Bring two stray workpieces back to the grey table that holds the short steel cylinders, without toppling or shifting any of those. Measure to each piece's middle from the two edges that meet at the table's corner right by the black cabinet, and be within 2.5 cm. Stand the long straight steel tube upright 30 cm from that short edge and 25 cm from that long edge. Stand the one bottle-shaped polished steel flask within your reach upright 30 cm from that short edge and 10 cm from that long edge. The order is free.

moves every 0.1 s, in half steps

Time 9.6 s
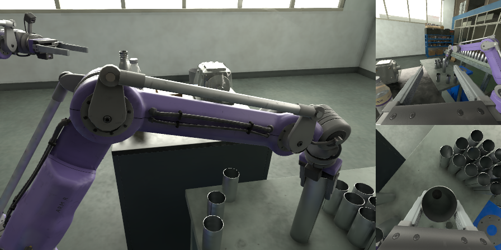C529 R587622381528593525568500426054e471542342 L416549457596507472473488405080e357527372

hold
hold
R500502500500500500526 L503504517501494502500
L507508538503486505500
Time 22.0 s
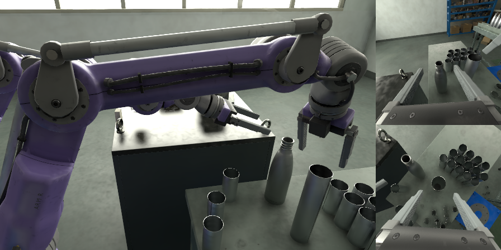C529 R578588374528593525568500426080e459534338 L557591416592538509510500400080e400543391

done
